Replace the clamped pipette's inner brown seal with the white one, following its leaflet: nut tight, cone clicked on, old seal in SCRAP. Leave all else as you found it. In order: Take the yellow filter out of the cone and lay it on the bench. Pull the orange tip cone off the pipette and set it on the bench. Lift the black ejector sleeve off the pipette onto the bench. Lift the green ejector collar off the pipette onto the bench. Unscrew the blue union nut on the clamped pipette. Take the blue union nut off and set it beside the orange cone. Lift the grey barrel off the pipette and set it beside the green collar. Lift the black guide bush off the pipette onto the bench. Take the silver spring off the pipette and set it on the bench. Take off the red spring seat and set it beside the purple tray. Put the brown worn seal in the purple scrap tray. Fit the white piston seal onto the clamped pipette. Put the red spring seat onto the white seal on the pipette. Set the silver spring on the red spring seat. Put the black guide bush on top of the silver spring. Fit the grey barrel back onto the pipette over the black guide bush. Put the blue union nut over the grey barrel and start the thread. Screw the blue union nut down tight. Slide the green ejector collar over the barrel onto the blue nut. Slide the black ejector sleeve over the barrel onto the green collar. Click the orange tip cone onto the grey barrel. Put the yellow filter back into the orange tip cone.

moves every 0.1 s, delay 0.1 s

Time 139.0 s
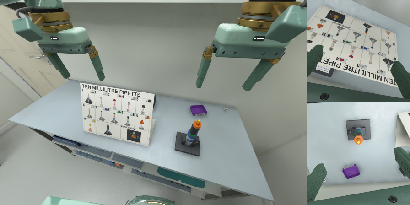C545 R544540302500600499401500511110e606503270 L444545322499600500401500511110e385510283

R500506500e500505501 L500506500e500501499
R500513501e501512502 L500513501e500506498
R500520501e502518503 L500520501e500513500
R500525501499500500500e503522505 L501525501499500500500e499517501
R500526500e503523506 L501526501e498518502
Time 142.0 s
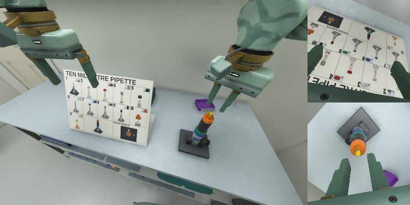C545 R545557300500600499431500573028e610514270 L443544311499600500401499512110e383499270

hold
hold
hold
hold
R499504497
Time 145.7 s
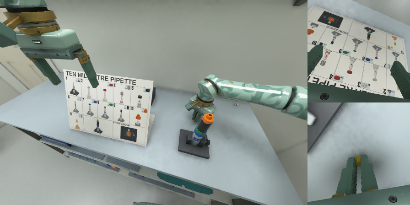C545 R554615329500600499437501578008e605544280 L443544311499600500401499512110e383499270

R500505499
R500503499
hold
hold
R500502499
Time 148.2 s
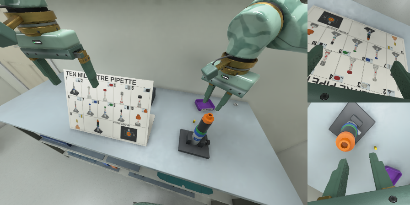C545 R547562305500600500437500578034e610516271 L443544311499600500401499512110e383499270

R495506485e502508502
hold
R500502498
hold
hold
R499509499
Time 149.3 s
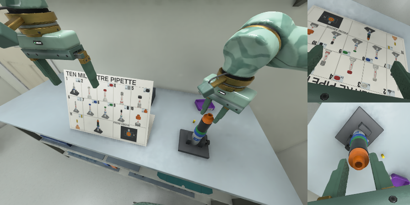C545 R545569299500600499437501578034e611521271 L443545311499600500401499512110e383499270

hold
R500499500501501500466
hold
R500500499500500500500
hold
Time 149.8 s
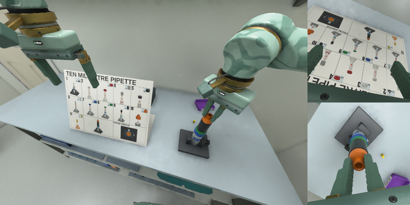C545 R545569299500600500438500578017e612521271 L443545311499600500401499512110e383499270

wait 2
R500495500
R500491500
R500488499
R501488499
R503485499
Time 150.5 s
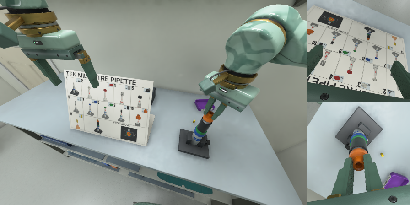C545 R545566299500600500438500578017e611519271 L443545311499600500401499512110e383499270

R507484499
R518496495
R530512492
R535527491
R535536491
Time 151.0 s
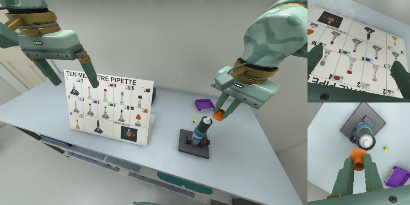C545 R553564298500600500438500578017e617519265 L443545311499600500401499512110e383499271

R532542492
R528545492
R524547493
R520549494
R515550495
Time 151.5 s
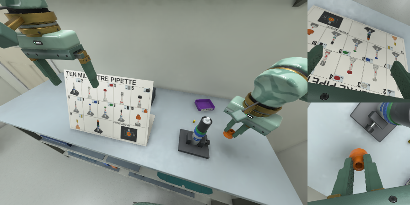C545 R569587294500600500438500578017e628532251 L443545311499600500401499512110e383499271

R510551496
R506546498
R503538499
R501525499
R500513499
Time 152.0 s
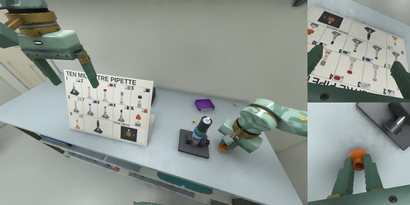C545 R574613292500600500438500578017e630543248 L443545311499600500401499512110e383499270

R500505499
R500501500
hold
hold
R500501500500500500517
hold
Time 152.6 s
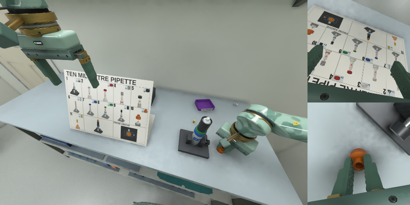C545 R574617292500600500438500578017e630544249 L443545311499600500401499512110e383499271

hold
hold
R500492499
R500480500
R499466500
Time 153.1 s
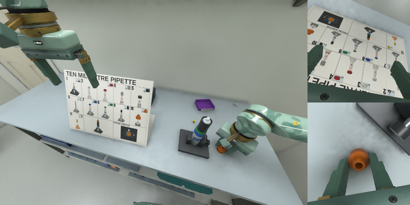C545 R574616292500600500438500578034e630544248 L443545311499600500401499512110e383499270

R498453501
R496446501
R493445502e496474505
R487446503499500500520e493473511
R481448505
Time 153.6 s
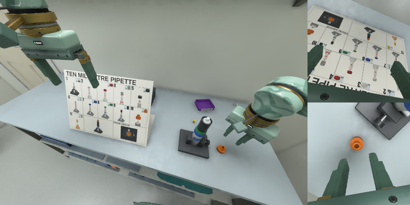C545 R573591293500600501438499578034e630534248 L443545311499600500401499512110e383499271

R472454507
R462461509
R456470510
R456479510
R464490508
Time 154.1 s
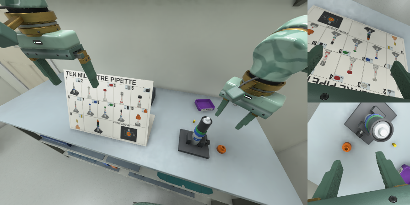C545 R556568297500600500438501578054e619521262 L443544311499600500401499512110e383499270

R476502505
R488506502
R496504500
hold
hold
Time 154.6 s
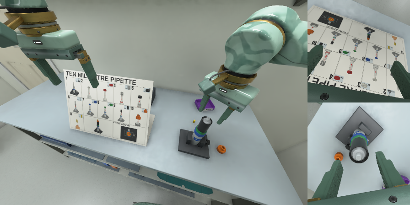C545 R545567299500600499438501578054e611519271 L443544311499600500401499512110e383499270

hold
R500511500
R501523500
R501527499
R500525499
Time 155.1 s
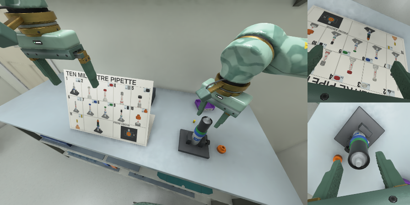C545 R545574299500600499438501578054e612522272 L443544311499600500401499512110e383499270

R500518499
R500509499
R500503500
hold
hold
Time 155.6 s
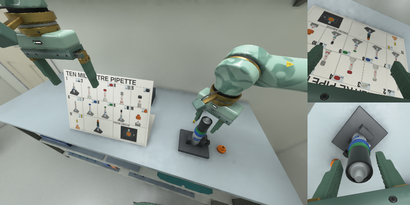C545 R545581299500600499438500578054e612527272 L443544311499600500401499512110e383499270

R500499499501500500460
R500499499501500500460
R500499500500500500460
R500500500500500500490
R500500499500500500490
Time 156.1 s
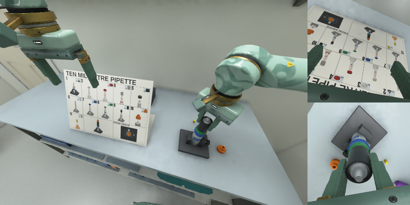C545 R545581299500600500438500578035e612527272 L443544311499600500401499512110e383499270

R500500499500500500490
hold
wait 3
R500489500
R500477500
R499468500
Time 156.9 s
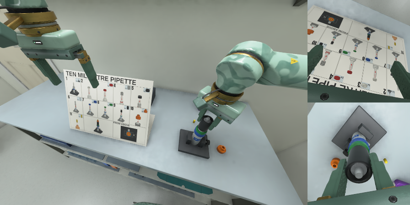C545 R545578299500600500438500578035e612526272 L443544311499600500401499512110e383499270

R499464499
R500463499
R500466501
R499478508
R498492517
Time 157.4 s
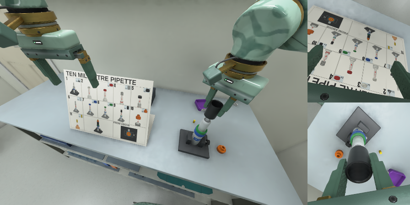C545 R545559300500600500438500578035e611516270 L443544311499600500401499512110e383499270

R496510527
R495526533
R494536533
R495540531
R496543528
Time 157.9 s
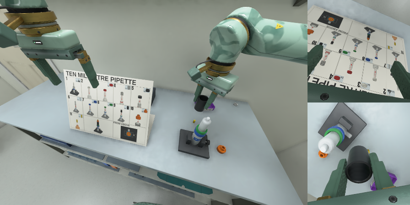C545 R542570316500600499438501578035e605519277 L443544311499600500401499512110e383499270

R496545526
R496546525
R496546522
R497548519
R498548515
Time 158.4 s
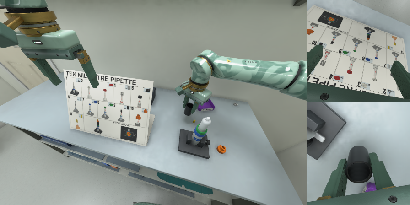C545 R540595330500600499438501578035e598532285 L443544311499600500401499512110e383499270

R499543509501499499500
R499536504
R499524501501500500500
R500513499
R500505499
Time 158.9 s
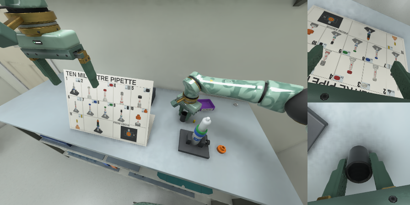C545 R540614334500600500438500578035e593544287 L443544311499600500401499512110e383499270

R500502499
hold
hold
R500502499500500500519
hold
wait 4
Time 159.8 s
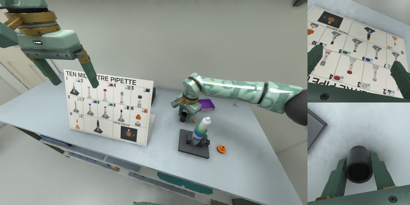C545 R540614334500600500438500578052e593545287 L443544311499600500401499512110e383499270

R500492499
R500479500
R500465498
R501454493
R502448487500500500504e511474493
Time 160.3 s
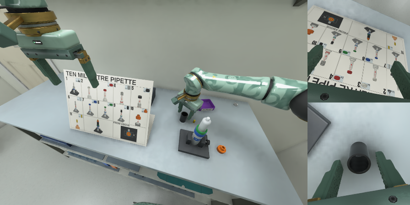C545 R540606333500600500438500578054e594540287 L443544311499600500401499512110e383499270

R503447481
R504450475499500500500
R504451472
R504453468
R505455465
